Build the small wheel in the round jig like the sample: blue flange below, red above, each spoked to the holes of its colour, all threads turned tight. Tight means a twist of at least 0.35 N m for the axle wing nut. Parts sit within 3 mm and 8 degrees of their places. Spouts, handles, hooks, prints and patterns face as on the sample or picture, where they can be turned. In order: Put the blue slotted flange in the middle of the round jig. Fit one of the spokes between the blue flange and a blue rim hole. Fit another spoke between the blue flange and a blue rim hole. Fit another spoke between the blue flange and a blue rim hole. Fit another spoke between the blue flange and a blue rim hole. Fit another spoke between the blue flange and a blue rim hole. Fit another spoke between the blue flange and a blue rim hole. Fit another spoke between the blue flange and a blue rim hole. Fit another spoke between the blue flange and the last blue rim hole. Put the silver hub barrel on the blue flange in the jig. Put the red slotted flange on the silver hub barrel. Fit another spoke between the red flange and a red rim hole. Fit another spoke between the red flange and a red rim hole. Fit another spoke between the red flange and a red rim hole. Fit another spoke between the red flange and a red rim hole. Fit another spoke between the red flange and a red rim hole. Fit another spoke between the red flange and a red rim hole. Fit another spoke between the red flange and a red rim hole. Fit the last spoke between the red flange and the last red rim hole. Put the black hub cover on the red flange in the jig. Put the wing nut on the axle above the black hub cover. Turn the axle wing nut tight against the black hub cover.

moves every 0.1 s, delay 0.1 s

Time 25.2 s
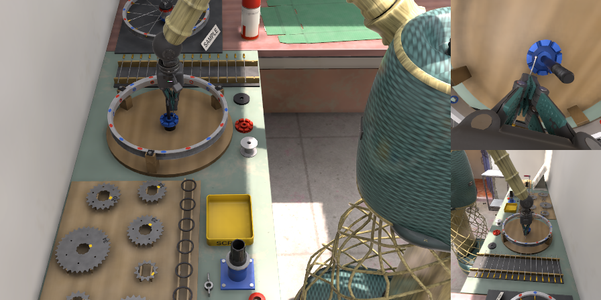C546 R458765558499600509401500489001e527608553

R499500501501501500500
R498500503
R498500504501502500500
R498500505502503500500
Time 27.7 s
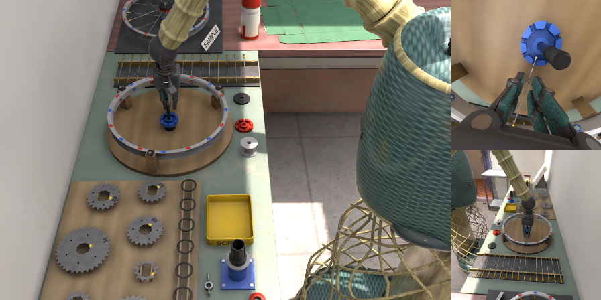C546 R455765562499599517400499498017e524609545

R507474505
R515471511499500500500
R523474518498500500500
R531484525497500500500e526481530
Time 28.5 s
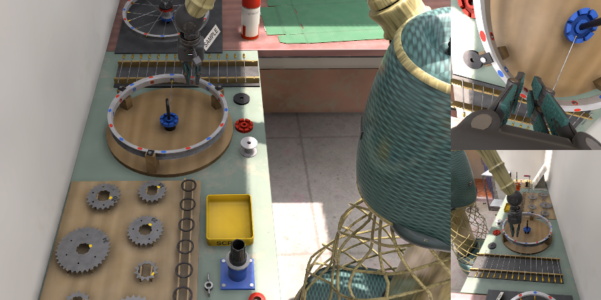C546 R477752580499599511400499498017e544594565

R540504532497500499500e524496533
R539504532498500499500e525497533
R539505531498500499500
R539504531497501500500
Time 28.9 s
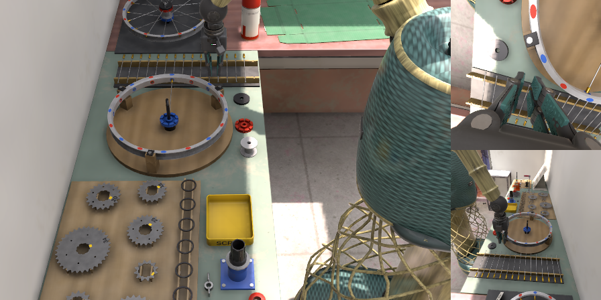C546 R495754595499600507400500498017e555593580

R540505531497501500500
R538507530498500500500
R535512527498500499500
R527517522e514511527
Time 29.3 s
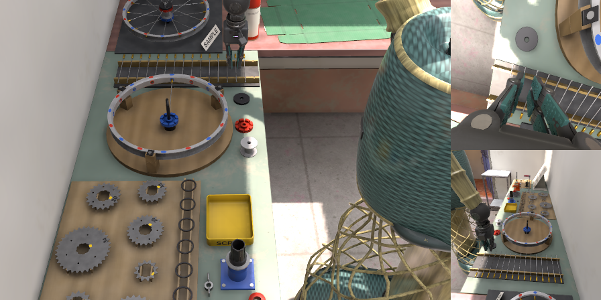C546 R512758609499600503400499498017e567594594

R520522516499500500500e504515522
R512524509e494516513
R506522504
R502514501
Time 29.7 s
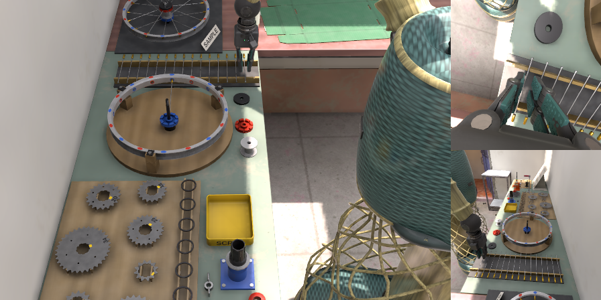C546 R518768614499600501400499498017e566600601

R500507500
hold
R500500499
hold
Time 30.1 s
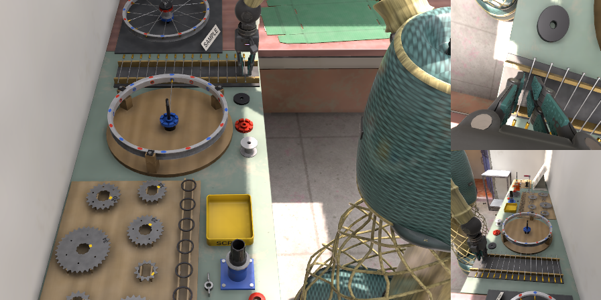C546 R518770614499600502400499498017e565602601

hold
R500500499
hold
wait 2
R500503500
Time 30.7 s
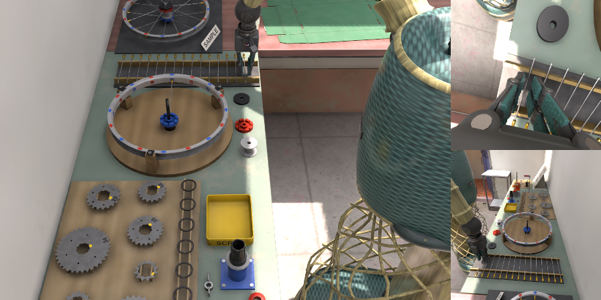C546 R518770614499600502400499498017e564602601

R500506501500500499500
R500507501
R500506501
R501504500
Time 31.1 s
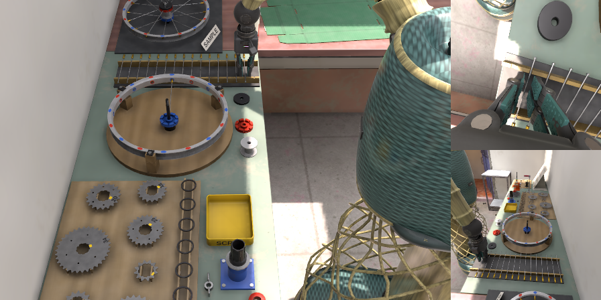C546 R518773614500600501400500498017e562604601

hold
R500499499
R500499499500500500483
hold
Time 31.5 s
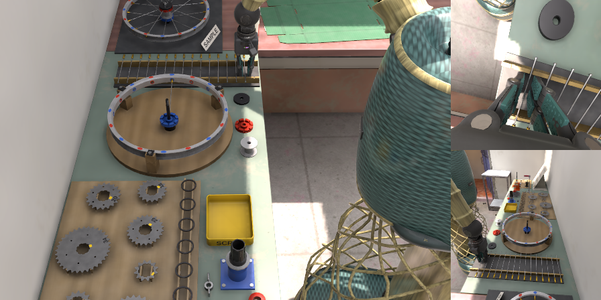C546 R518773614500600501400500498015e562604602

hold
hold
hold
hold
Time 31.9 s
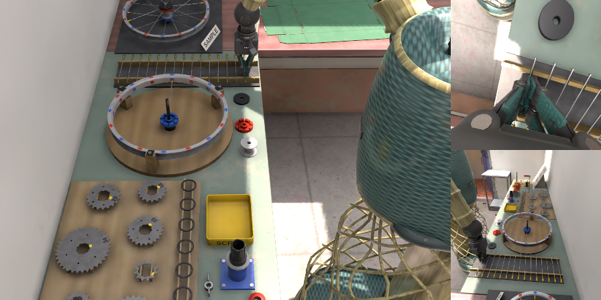C546 R518773614500600501400500498001e562604602

R500496500
R499490499
R497481497500499500500
R494473493500497500500
R486469487500494500500
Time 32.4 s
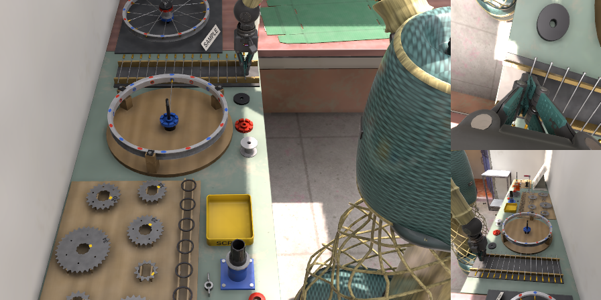C546 R517769614500600501400500498001e565601601

R478470481501492500500e507485488
R470478476501490500500e496491486
R464486471501488500500e486496484
R462492469501487500500e481501484
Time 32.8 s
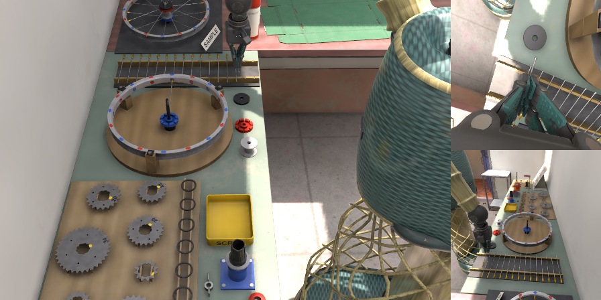C546 R506756605500600503401500484001e565595593

R461494468501486501500e480503484
R462495468501486501500e480505485
R462495467501486501500e479505485
R460495467501486501500e479506486
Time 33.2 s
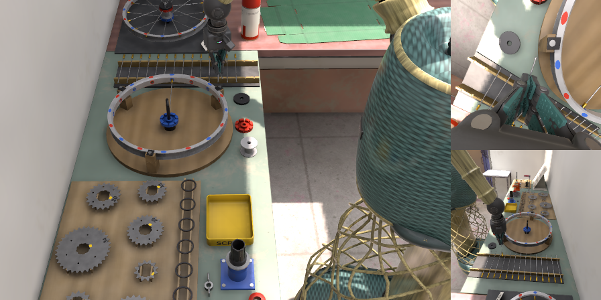C546 R491754592499600504406501466001e558596587

R460495467501486501500e480507486
R461495467501486501500e481508487
R461495468501486502500
R461495468501486502500
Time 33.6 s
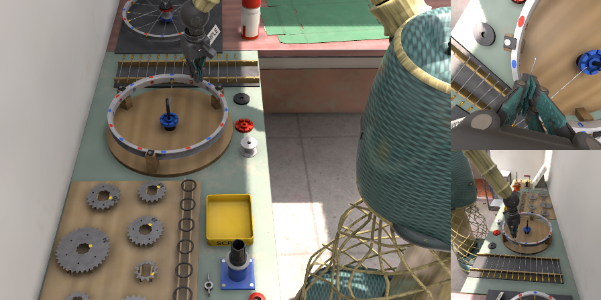C546 R472752576497600506417501444001e546600579

R461496468501487501500
R463501469500487501500
R466507471500488501500e479518491
R472516478500490502500e479520492
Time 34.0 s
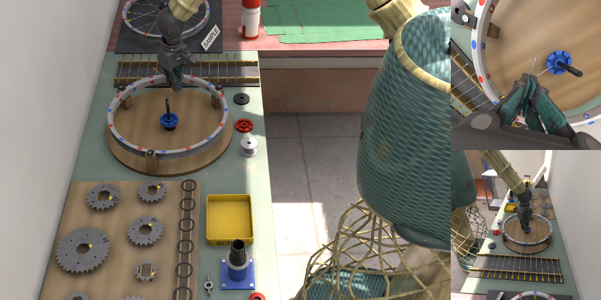C546 R455751562495600506430501429001e537606573

R480523485501493501500e479521491
R489525491500496501500
R495524495500498501500
R499516498
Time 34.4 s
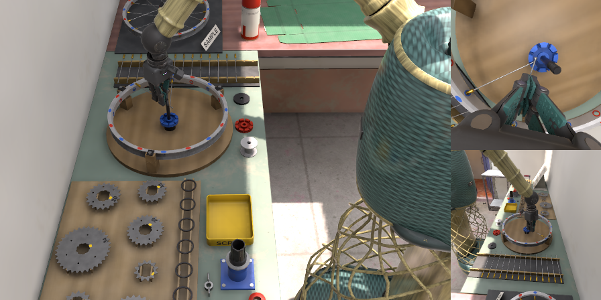C546 R447761555494600506437501422001e529615570

R501509500
hold
hold
hold
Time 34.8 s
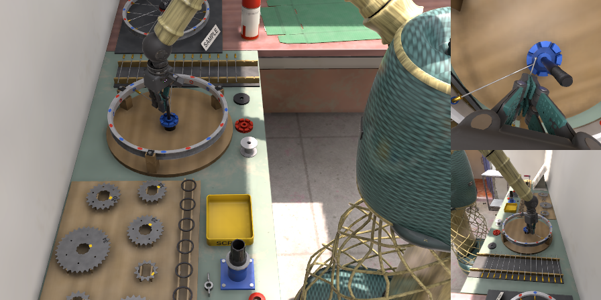C546 R447765555493600506437500422001e528616569

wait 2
R499500500
R497500500500501500500
R496500501500502501500
R495500501501502501500
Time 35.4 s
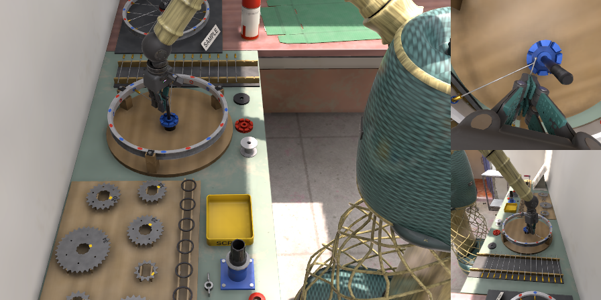C546 R446765555493600506436500423001e527616569

R495500501501502501500
R496500500501502501500
R496500500501503501500
R495500501
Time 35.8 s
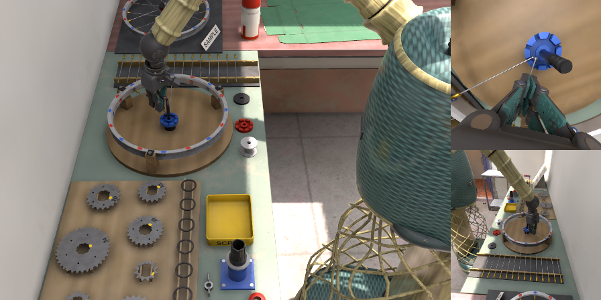C546 R444765556492599508434500425001e526616567

R496501500501502501500
R497503500501503502500
R498504499502502502500
R500504499502500502500
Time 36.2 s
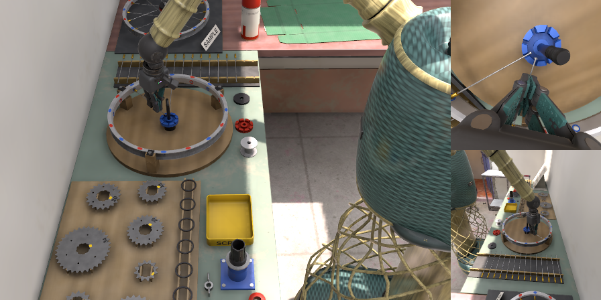C546 R443766556490599509431500428001e525616563

R501503499502500502500
hold
hold
hold
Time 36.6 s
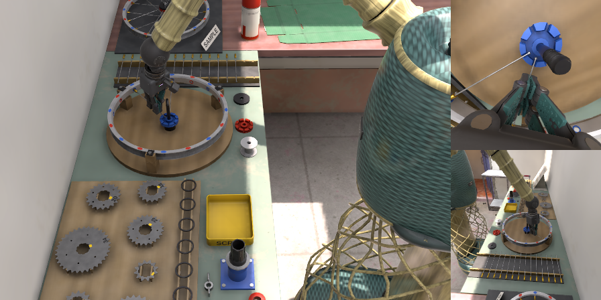C546 R443767556488599512431500428001e524616560

hold
R500500500500500499511
hold
hold
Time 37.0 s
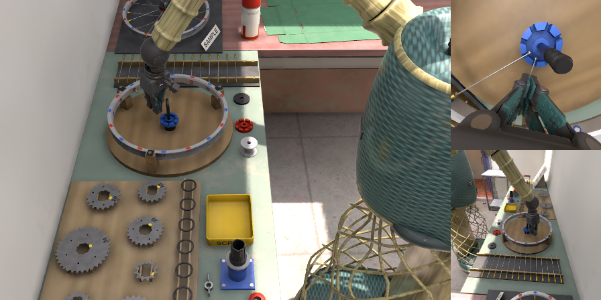C546 R443767556488599512431500428002e524616560

hold
hold
hold
R500496499
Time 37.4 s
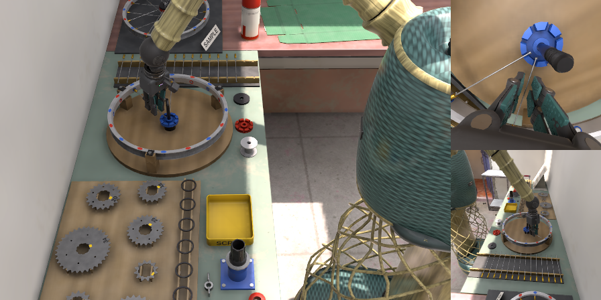C546 R443767556488599512431501428017e524616560

R501490500
R503481502500501500500e511488508
R506473504499502500500e516483511
R513469510499504500500e521478511
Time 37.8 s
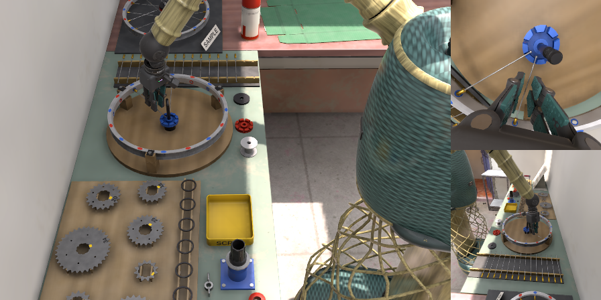C546 R444760557488599511430500429017e528611563

R521471517499507499500
R529480523498510498500
R534490529498511498500
R537498532498512498500
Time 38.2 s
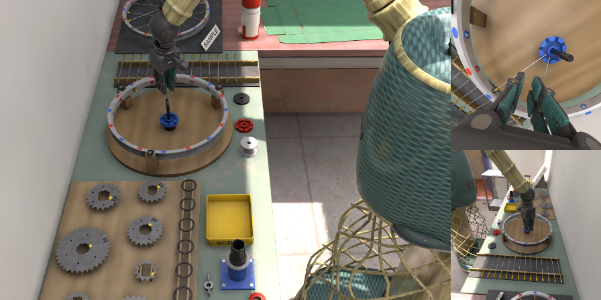C546 R456751567491599511421500439017e539602569

R538501533498513498500e520490519
R539502532498513498500e520492521
R539502532498513498500e521492520
R539502532498513498500e521493519
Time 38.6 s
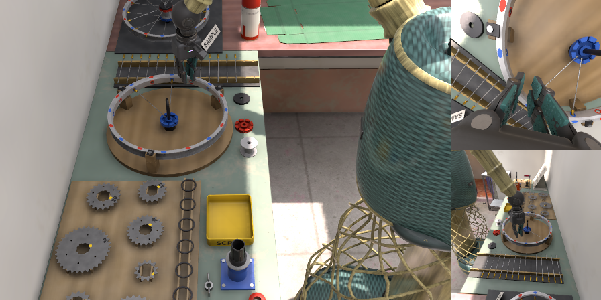C546 R473751582495600508410500455017e548598578

R539502532498513499500e522494520
R538503532498513499500e523495521
R538503531498513498500e523497521
R538503531498513499500e523497521
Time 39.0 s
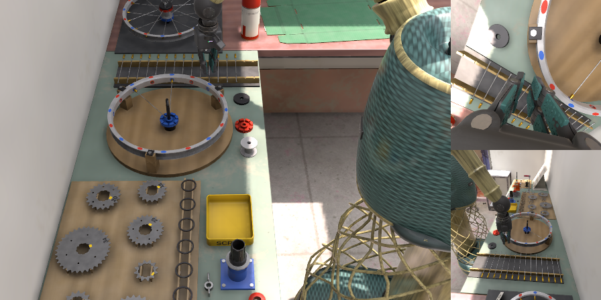C546 R487752595498600506404499472017e556596585

R537504531498513499500e523498520
R535508529498512499500e519502520
R531515525498510499500e512506518
R523522519499508499500e502511515
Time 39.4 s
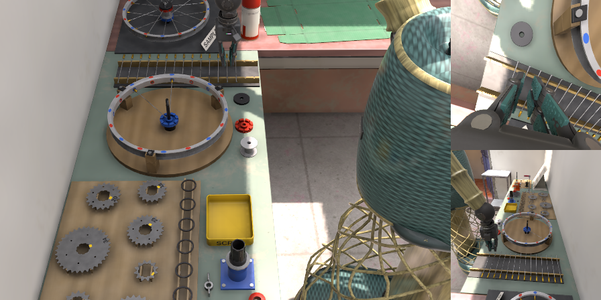C546 R505756609499600502400499492017e567596597

R516527513499506499500e493515512
R509526507e488515507
R504522503500501500500e488514505
R502515501e490510502
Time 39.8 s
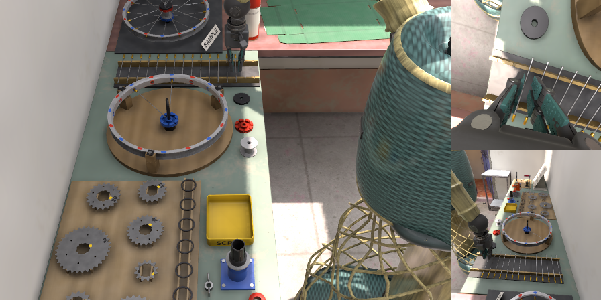C546 R509767614500600501400500498017e565601601

R500507500e494505500
R499502498e497502499
Re499500499
R500500499
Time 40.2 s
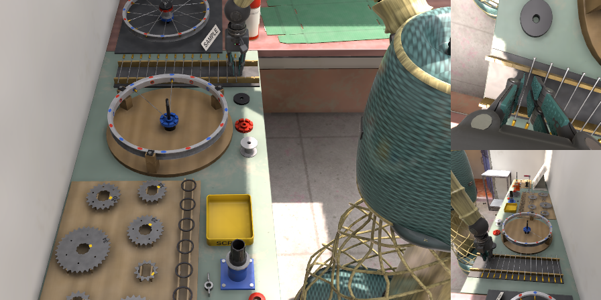C546 R510770614500600501400500498017e562604601

hold
hold
hold
R500503500
R500506501
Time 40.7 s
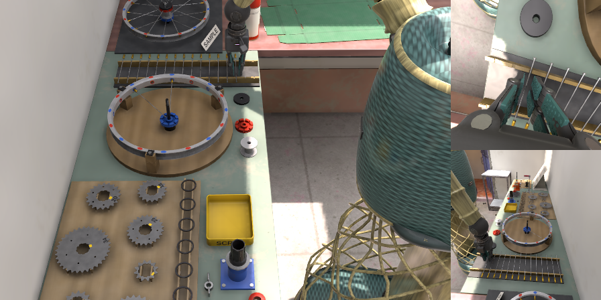C546 R510770614500600501400500498017e561605602

R500507501501500501500
R500506501
R500503500500500500500
R500501499
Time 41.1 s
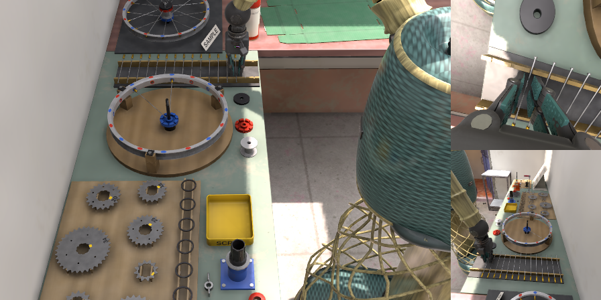C546 R510773614499600501400499498017e560607602

R501500499
R501500499500500500483
R500499499
hold
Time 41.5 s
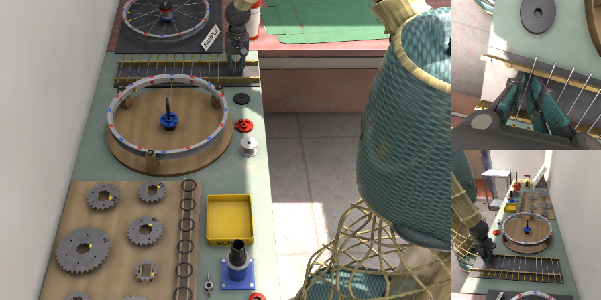C546 R510773614499600501400500498014e560607602

hold
hold
hold
R500495500
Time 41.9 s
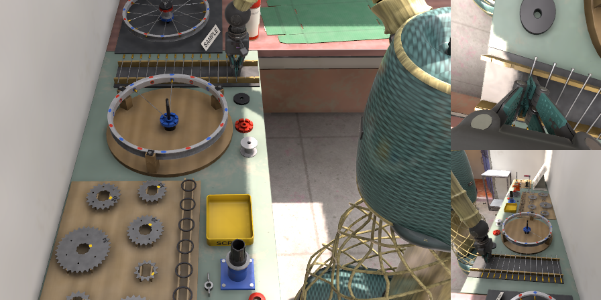C546 R510773614499600501400500498001e560607602

R499489499
R497479496500498500500
R494471493500495500500e515483495
R488468487501491500500e514482493
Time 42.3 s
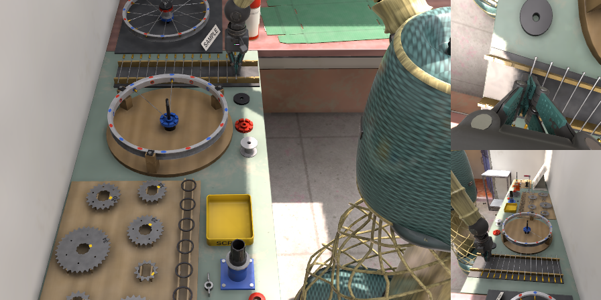C546 R509767613499600501400499496001e564601600

R481470481501487500500
R475478475501483500500
R470486470501479500500
R467493467501477500500
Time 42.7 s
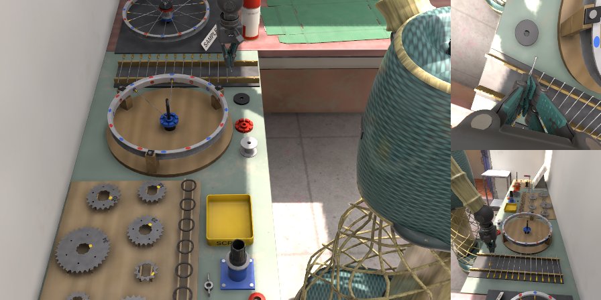C546 R500755604499600503404500474001e564597595

R467496468501477500500e486507495
R467497467500477501500
R468497468500478501500
R467496467501477501500
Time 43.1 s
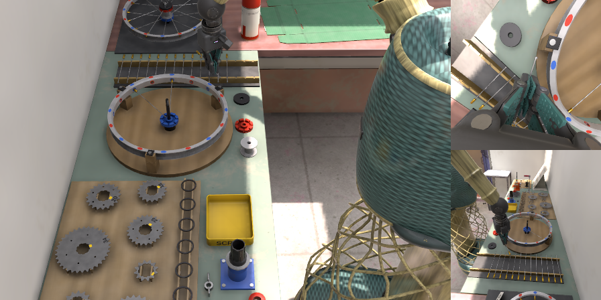C546 R485754590498600503419500442001e557600592

R466497467501477502500
R467497467500477502500e485511497
R468496467500477501500e485513499
R468496468500477501500e484513498
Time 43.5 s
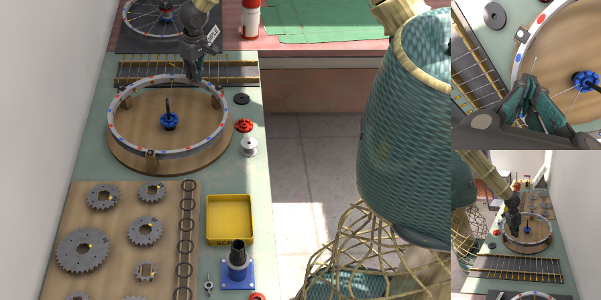C546 R471752575496600504444501417001e549605589

R467497468500477502500e483514496
R467497467500477502500e483515495
R467497467500478502500e482516495
R468500468500478502500e481518495
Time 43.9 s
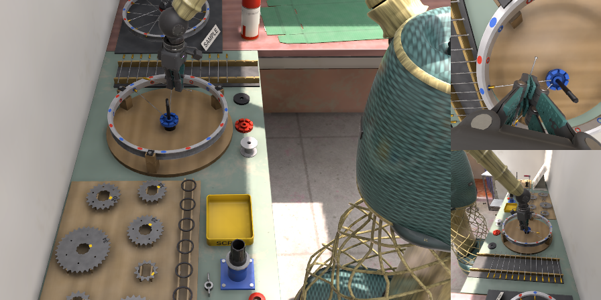C546 R456751560494600502476501403001e541611587

R470505470500479502500e480520494
R475515475500483502500e479522494
R481522481500487501500
R488525488500491501500
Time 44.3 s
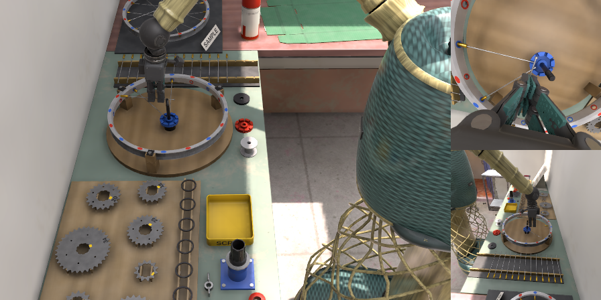C546 R444756548492600500504501400001e532621584

R495524494500496501500
R499517498
R500509500
hold
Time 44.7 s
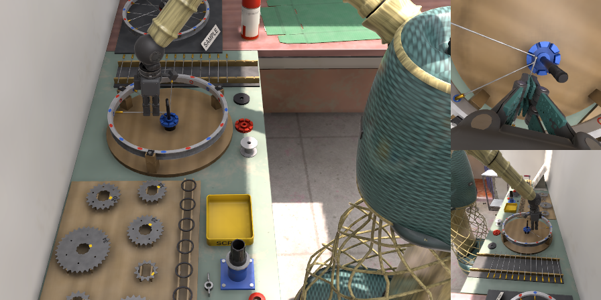C546 R442764546491600500510501401001e528625582

hold
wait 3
R500500499
R499501498
R497502498499500501500
